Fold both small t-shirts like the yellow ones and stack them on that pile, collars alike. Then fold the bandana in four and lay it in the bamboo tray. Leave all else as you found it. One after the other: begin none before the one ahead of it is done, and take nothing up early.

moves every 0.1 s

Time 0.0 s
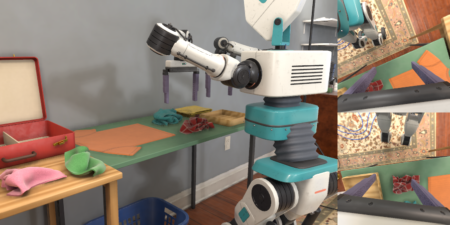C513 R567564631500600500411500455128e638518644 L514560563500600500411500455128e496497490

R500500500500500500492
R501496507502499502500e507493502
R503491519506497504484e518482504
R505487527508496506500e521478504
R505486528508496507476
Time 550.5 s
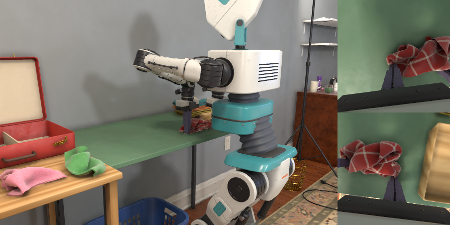C513 R562611642492599508573501568003e622536688 L525611619500600502573499568003e475516569

hold
L501503501
R501503501
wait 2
R501496501500500498500 L500496499499502499500
R501488501500499498500 L500489499499503499500
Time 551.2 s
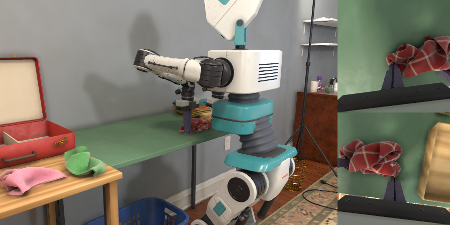C513 R563610642493599507573500568002e622536688 L525610619501600501574499568003e475516569

R500483501500498499500 L499484499500503499500
R501483500499497499500 L498483498500503499500
R500485500499494498500 L496484496500506500500
R498485501499491498500 L495485496500509500500
R497486501499490498500 L494486495500510500500
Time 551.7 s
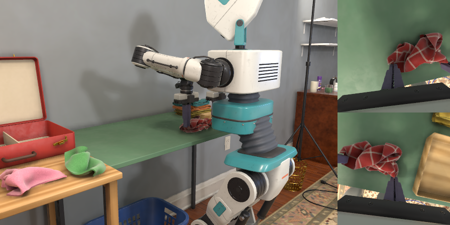C513 R563602642495600506568499574002e622531689 L524602618502600501579498561003e473512565

R497486502499490498500 L493486494501510500500
R496486502499490498500 L492486493501510499500
R495486503500490498500 L491487493500510499500
R495487503500490498500 L491487494500510500500
R495487502499490499500 L491486494500511500500
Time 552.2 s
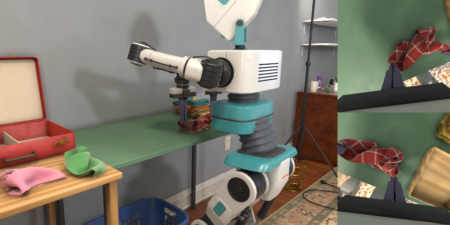C513 R561594644498600504552498585002e620527689 L519595615503600502589496545003e470509557

R494486502499488499500 L491486493500512500500
R494486503500486499500 L490486494500513500500
R493486502501486500500e494490499 L490486494500514501500
R493486502501486500500e494490499 L491486494500514501500
R493486502500486499500e494491499 L490486494500514500495
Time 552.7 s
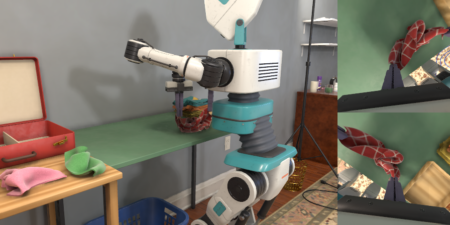C513 R557586645498600504527497596002e617523689 L514586611503600502598497519003e468506550

R491486503500486499500 L489486495500514500500
R490486503500486500500 L488486495500514501500
R491487502500487500500 L490488495500513501500
R495492501501492500500 L494492497500508500500
hold
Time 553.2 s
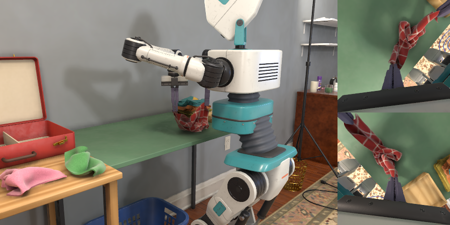C513 R553579646498600503505497600002e614519688 L509579609502600502600498497002e467505545

R500500500500500500500
hold
hold
hold
R498492501501495500500 L495492497501505501500
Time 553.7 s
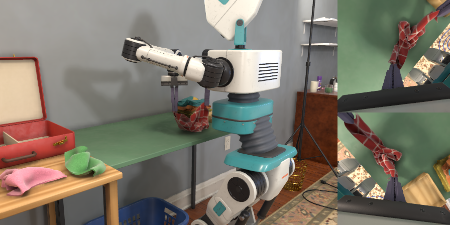C513 R553579646498600504503496600002e614519688 L508579609503600501600498495002e467505545

R496484502501491501500 L490484495502509502500
R495480503501490501500 L488480494502510502500
R496480503502489500500 L489479495502510503500e500490486
R495480503502489500500 L489479495502511503500e501490486
R495480503502490501500 L488479495502511503500
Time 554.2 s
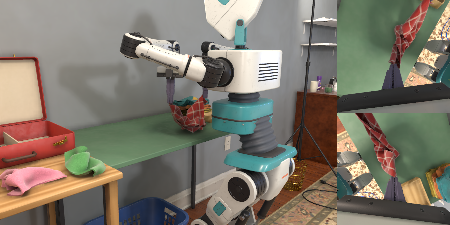C513 R550568648496600506483494598002e612515687 L502568606498600506597503475002e466501537

R495479503501490501500 L488479496502510502500
R495478504501489500500 L489479496502510502500
R495478504502489500500e500483497 L489478496501510503500
R495478504502490501500e504478496 L488478497501510503500
R495477504503491502500e502480495 L489477497502509503500
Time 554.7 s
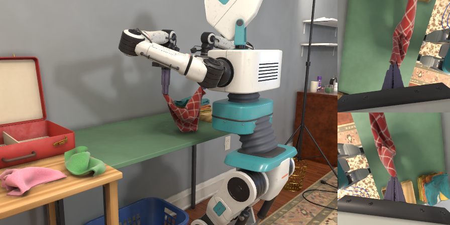C513 R547556650493599508464490593002e612507686 L496556604495599510590509457002e466499530

R494477504504492502500e501482495 L489477497502508504500
R493476504504492502500e501480494 L488476498502507505500
R494476505504493502500e500481493 L488475498501507506500
R494475505504493502500e502481493 L488475498501508506500
R494475505505492502500e503480492 L488475499502508505500
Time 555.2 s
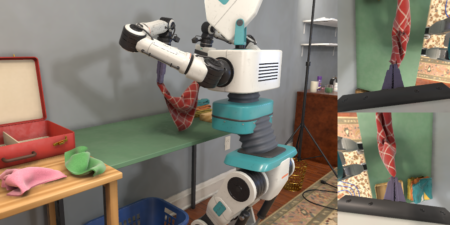C513 R544542652487598514452481586002e613497682 L489542602488598515582518445002e468495526

R493475506505492502500e502482492 L488475499502507505500
R493475505504493502500e502483492 L489475499502507505500
R494475505504493502500e504482491 L490475500502507505500
R494474506505493502500e503485492 L490475501502507505500
R495474506505495503500e502488493 L490475501502505505500
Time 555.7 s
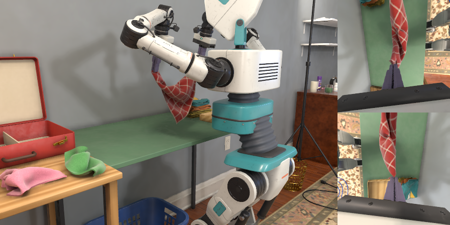C513 R540528655481596521441472576002e615487678 L483528602481596521572528436002e469491524

R495475505505497503500e504486492 L491475501503503505500
R495475505505497503500e505483489 L492475501503502505500
R495475505504498503500e504485490 L491475501503502505500
R495476505504498503500e503489492 L491475502503502505500e507489494
R495476505505498503500e504487491 L492475502504502505500e509486491
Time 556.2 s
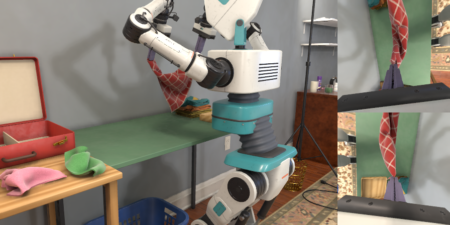C513 R537515658475593527440463571002e616480673 L479514603474593527566538435002e472486522

R496475505505498503500e506485489 L493475502504502505500e508488494
R496474505505498504500e505487490 L492475502504502504500e505492497
R495475505505498504500e502491492 L492476503504502504500e505493499
R496478504504498503500 L494477503503502504500
R498486502503499502500 L497486502502502503500
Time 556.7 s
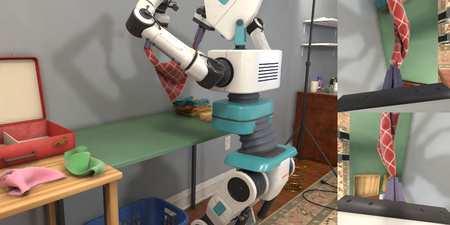C513 R535502661468589534440454565002e618474668 L475502604469589534560546435002e476481521

R499495501 L499495501
hold
hold
hold
hold
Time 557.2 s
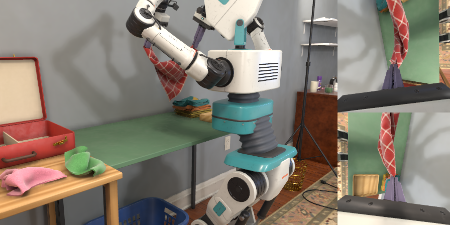C513 R535501661468588535440453565002e618473668 L475501604468588535560547435002e476481520

hold
hold
hold
hold
hold
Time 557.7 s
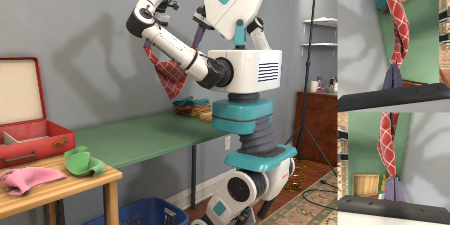C513 R535501661468588535440453565002e618474668 L475501604468588535560547435002e476481520

hold
hold
hold
R508507493498500498500 L507507493498500498500e502498494
R515515486496500496500 L515515486496500497500e503497489
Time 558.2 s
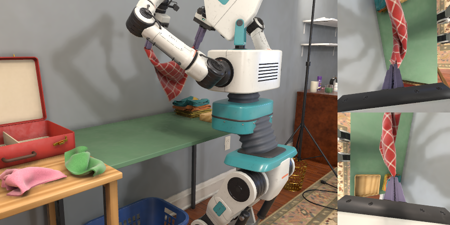C513 R537504659470589533439455566002e618474668 L477504602470590533561545434002e476481519

R518518484495500496500e510500501 L518518483495500496500e502499489
R517518485495500496500e513497498 L517518484495500495500
R516518486495500495500e510499500 L516519486495500495500
R516519486495500495500e506503503 L516519487495500496500
R515519488495500496500 L515519487495500496500
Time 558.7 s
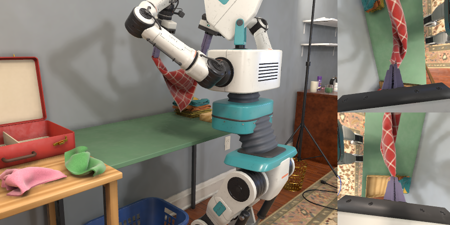C513 R546513651476594525436465569002e624474669 L485513595476594526563535431002e476482515

R514519488496500496500 L514519488495500495500
R513519488495500495500 L513519489495500495500
R512519490495500495500 L512519489495500496500
R511519491495500496500 L511519491496500496500
R511520491495500496500 L511520492496500495500
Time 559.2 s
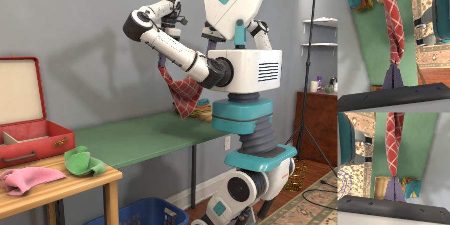C513 R553524645484597516434477572002e625478672 L493524589484597517566523429002e474485514

R510520492496500496500 L511520492495500495500
R510520493496500496500 L510520492495500496500
R510521493496500496500e503506504 L510521493496500496500
R509521493496500496500e503506504 L509521493496500496500
R507520495496499496500e501507505 L507521495496500496500
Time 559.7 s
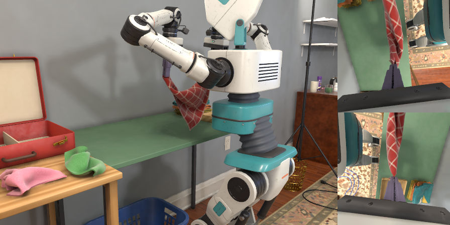C513 R558536641492599509433488573002e626481674 L498536585491599509568512427002e472489514

R504520498496500496500 L504521498497500497500
R499520501 L499520502498500498500e497505501
R495519505 L495519505
R491519510 L490519510501500501500
R487519514500499501500 L487519514
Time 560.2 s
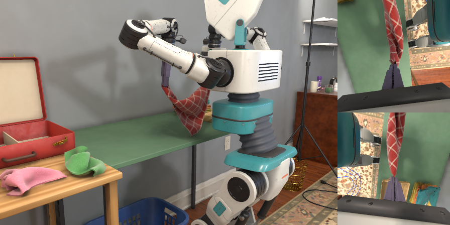C513 R556547644494600506432492573002e624486677 L496547587493600507568510427002e470492515

R486519516501499501500 L486518515
R486518516501500501500 L486518515
R486518514501500501500 L486518514501500501500
R487519514 L487518513
R487520514501500501500 L487518512501500501500
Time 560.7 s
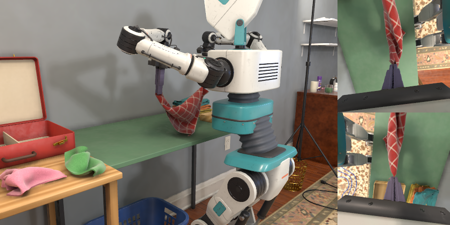C513 R549556651493600507432490573002e621492680 L489556595492599507568510427002e467497520

R487520514501500502500 L487518512502500501500
R487519513501500502500 L487517512
R488519514 L487516511501500501500
R488520514501500501500 L488516511
R487520513502500501500 L488515511501500501500
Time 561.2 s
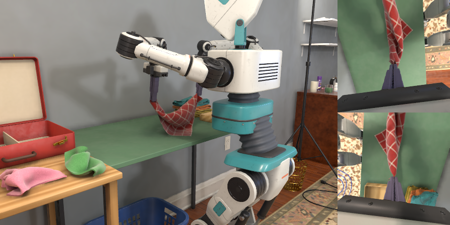C513 R542568659491599509432488573002e617497683 L481566602491599509568513427002e465501523

R487519512 L489513510501500501500
R488519512501500501500 L490512509501500501500
R488519513 L490512508501500501500
R488519513501500501500 L491511508501500501500
R487519512 L491511508501500501500
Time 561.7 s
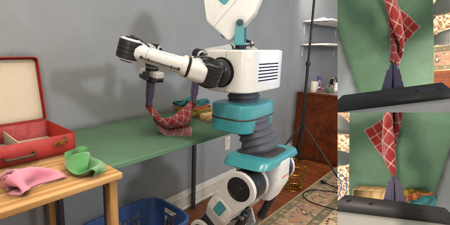C513 R536578666491599511432486572002e612503684 L476572606490599510567515428002e464505526

R488519511501500501500 L491511508
R487519511 L492510508501500501500
R487519511501500502500 L492509507
R488519511 L492508506501500501500
R489517510 L494507505
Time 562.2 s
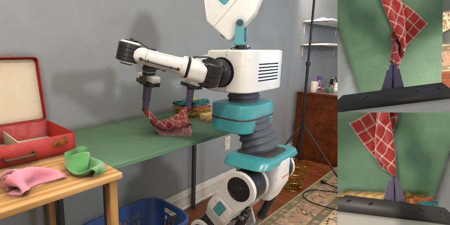C513 R528589672489599512433484572002e607508685 L471578610488599512567517428002e463507529

R493510506 L497504503
R497503502
hold
hold
hold
hold
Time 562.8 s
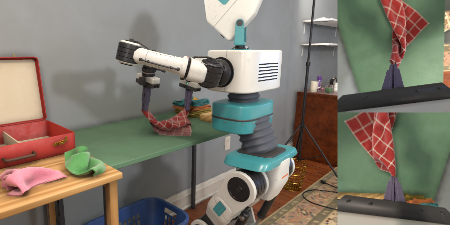C513 R527591673489599512433483572002e606510685 L471579611488599512567517428002e463508529

R499506504
R498513507
R498516508501500500500
R498515508501500501500e497504500
R498515508
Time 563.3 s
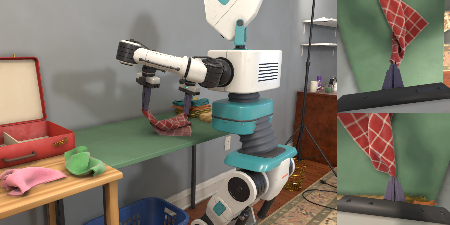C513 R526598677488598513433483572002e605512685 L471579611488599512567517428002e463508529

R498514508500500500524
R499511507500500500500
R499506505
R500502503 L500500500
hold
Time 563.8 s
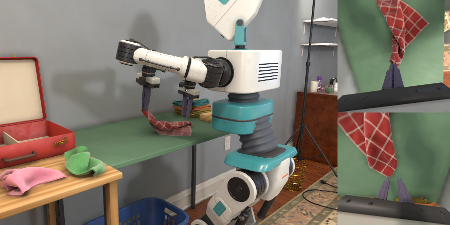C513 R525602680488598513433482572026e604515686 L471579611488599512567517428002e463508529

hold
hold
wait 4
R502489498500502500500
R503478495499504499500
R504475494498504499500
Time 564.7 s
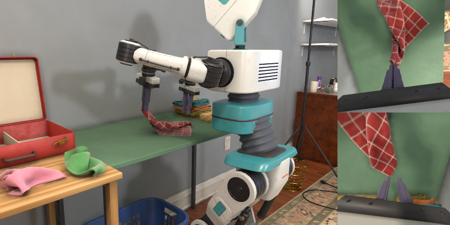C513 R526596678489599512435484575026e605512685 L471579611488599512567517428002e463508529

R505478493498504499503
R506482492499504499500
R506486490499504499500
R506490488498505499500
R506492486497507499503
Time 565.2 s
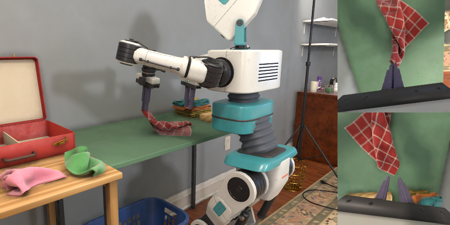C513 R529588673491599510442487580029e607508685 L471579611488599512567517428002e463508529

R505494482497507500500
R505495478497507500500
R505495475498508499500
R504495473498508499500e493491496
R503496471497507500500
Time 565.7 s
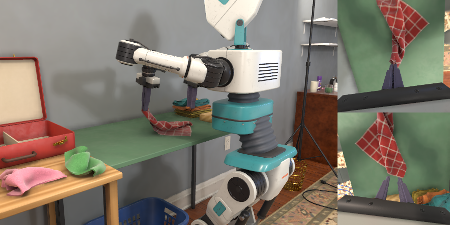C513 R532585660493600507455491589029e606505684 L471579611488599512567517428002e463508529

R502497470497507500500
R502498470497508500500
R501498470497508500500
R501498471497507499500
R500499472497507499500
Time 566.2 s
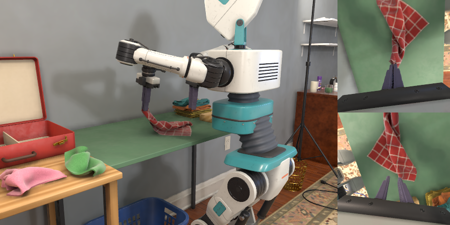C513 R533584644494600502468496595029e600503682 L471579611488599512567517428002e463508529

R499501474498507499500
R499502475499507499500
R498504474499508499500
R497506474499508499500e480495489
R496509474499507499500
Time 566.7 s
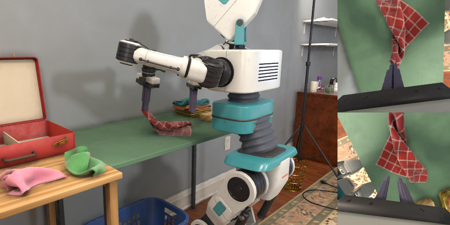C513 R532586629496600501482498598029e590501677 L471579611488599512567517428002e463508529

R496510475500507499500
R495512475499508499500
R494513474499508499500
R494515474499507499500
R493516474499507499500
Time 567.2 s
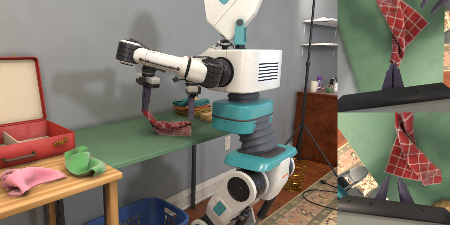C513 R529592617499600501494499600029e578503670 L471579611488599512567517428002e463508529

R492517474499507499500
R493517476500507499500
R496510485500504500500
R498503495
hold
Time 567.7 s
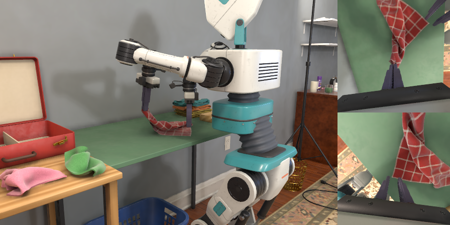C513 R526599607500600501504499600029e569506663 L471579611488599512567517428002e463508529

hold
R499507501500504500500
R499514502500508500500
R499516502499509500500
R498514502499509501500
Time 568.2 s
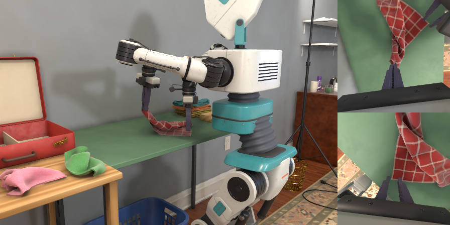C513 R526604608500600500515500599029e568509663 L471579611488599512567517428002e463508529

R499513501
R500512500
R500511500500500500500
R500509500
R500506500
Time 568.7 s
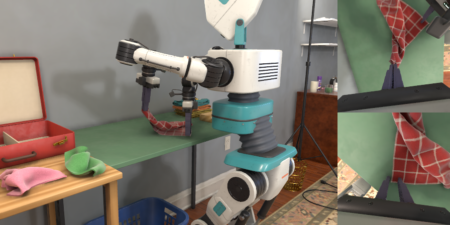C513 R525610608500600499518501598029e567512663 L471579611488599512567517428002e463508529

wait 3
R500500500
R500501500
R500502500
R500503500
R500503500
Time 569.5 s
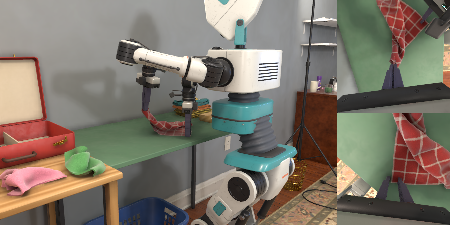C513 R525611608500600500518501598029e567513663 L471579611488599512567517428002e463508529

R500504500
hold
R500503500
R500503500500500500495
R500503501
R500503502500500500491
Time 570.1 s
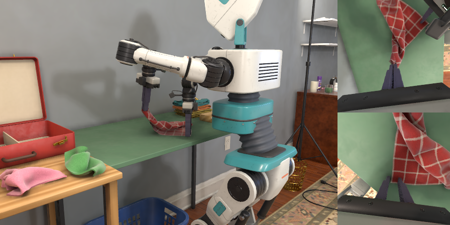C513 R525611608500600500518500598029e567513663 L471579611488599512567517428002e463508529

R501503503
R501503502499500500494
R501503502
R501503502500500500495
hold
